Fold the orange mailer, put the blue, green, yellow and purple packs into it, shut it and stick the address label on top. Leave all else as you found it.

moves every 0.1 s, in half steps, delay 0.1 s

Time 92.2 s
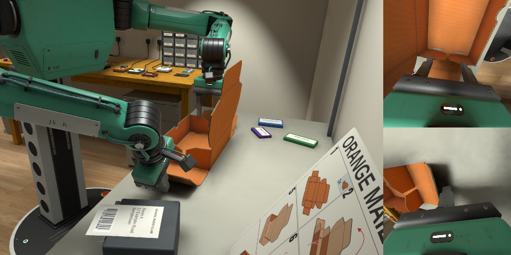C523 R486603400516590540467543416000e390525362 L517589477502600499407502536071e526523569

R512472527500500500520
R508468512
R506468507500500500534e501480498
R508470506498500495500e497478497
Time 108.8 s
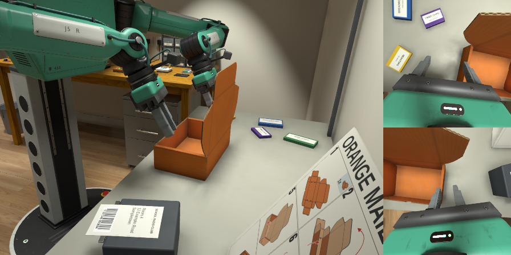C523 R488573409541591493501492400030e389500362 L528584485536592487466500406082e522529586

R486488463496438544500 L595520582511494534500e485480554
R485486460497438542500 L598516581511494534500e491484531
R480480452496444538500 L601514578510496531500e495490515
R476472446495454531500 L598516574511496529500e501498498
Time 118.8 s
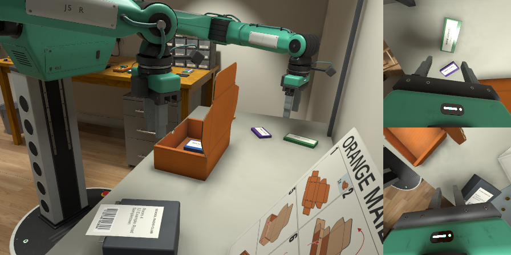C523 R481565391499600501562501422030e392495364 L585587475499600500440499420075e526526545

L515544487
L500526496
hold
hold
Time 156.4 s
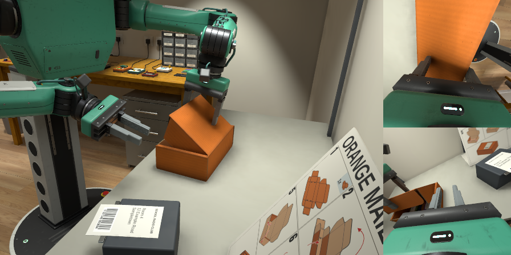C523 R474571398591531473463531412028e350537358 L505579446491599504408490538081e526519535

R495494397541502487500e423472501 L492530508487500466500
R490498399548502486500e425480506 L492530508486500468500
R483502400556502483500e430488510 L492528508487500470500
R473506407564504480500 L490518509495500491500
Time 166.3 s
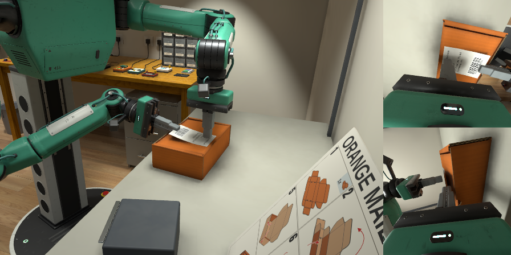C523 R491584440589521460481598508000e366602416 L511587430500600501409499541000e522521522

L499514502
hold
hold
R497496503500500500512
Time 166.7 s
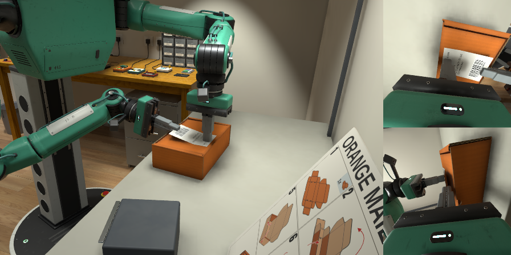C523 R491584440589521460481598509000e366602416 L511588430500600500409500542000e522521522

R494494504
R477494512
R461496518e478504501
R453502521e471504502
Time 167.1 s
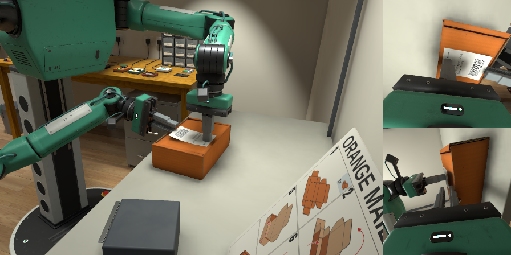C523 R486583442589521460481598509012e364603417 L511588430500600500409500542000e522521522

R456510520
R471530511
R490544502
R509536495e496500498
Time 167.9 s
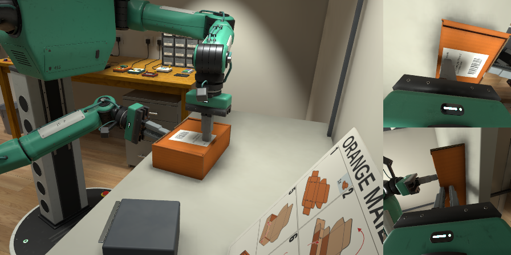C523 R483591444589520459482598509012e358604417 L508588431501600500409501541000e522521523

L433512532
L433512532e503506512
L433512532
L439512530
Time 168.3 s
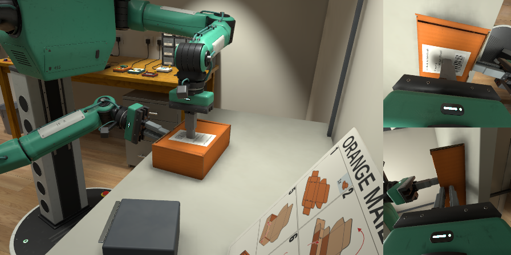C523 R482591444589520459482598509012e358604417 L497588437502600499409502541000e523521525

L447510525
L466510518
hold
hold
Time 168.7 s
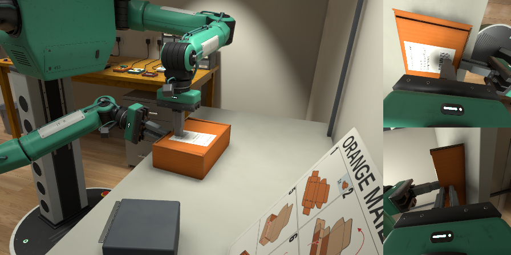C523 R483591444589520460482598509012e358604417 L491588439502600499409502541000e523522526

hold
R489476504 L493482506
R472456514499500502540 L493452506503500503540
R446460528500500500540e480504506 L497414503501500503540
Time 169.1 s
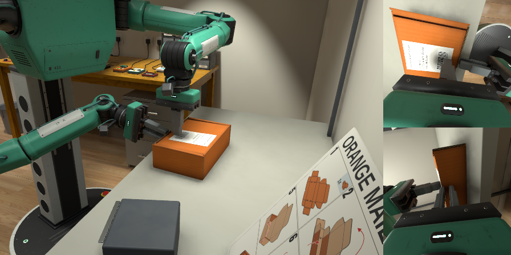C523 R480587445589521460481598508018e357604418 L490585440500600500409500541008e523520526

R426476537500500500540e458504510 L497394503500500500540e504444502
R421474535500500500540e453504512 L497392503500500500540e502440501
R430464530500500500540e463504514 L497404501500500500540
R446470524500500500531e473504512 L499428502500500500540
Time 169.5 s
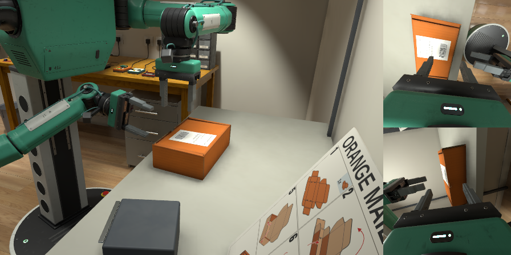C523 R465581451589521460481598509098e349605420 L490564440500600500409500541089e524509527

R461482518e478502510 L500452500500500500521
R478492510e487500505 L499476502
hold
L497498501
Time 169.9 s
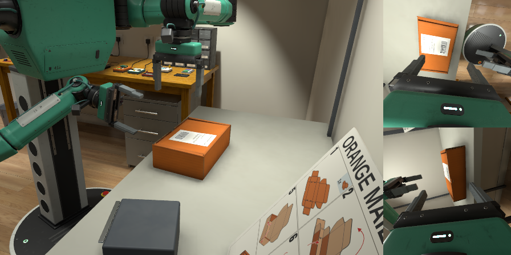C523 R460579454589521460481598509110e346605422 L490557440500600500409500541110e524506527

hold
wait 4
R498500504
hold
hold
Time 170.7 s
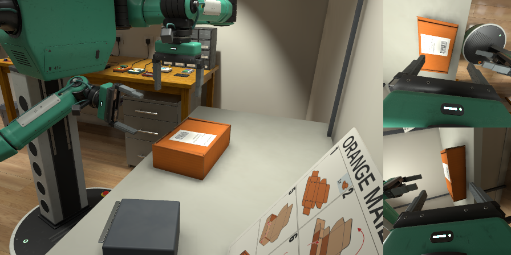C523 R460579454589521460481598509110e346605422 L490557440500600500409500541110e524506526

hold
hold
hold
hold
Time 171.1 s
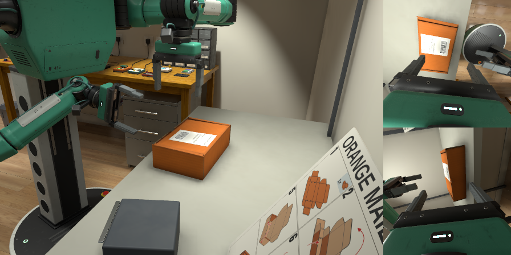C523 R460579454589521460481598509110e346605422 L490557440500600500409500541110e524506526

hold
hold
hold
hold
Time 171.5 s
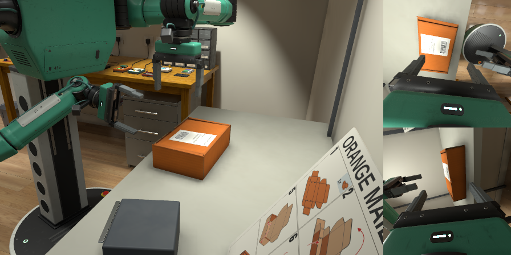C523 R460579454589521460481598509110e346605422 L490557440500600500409500541110e524506526

done
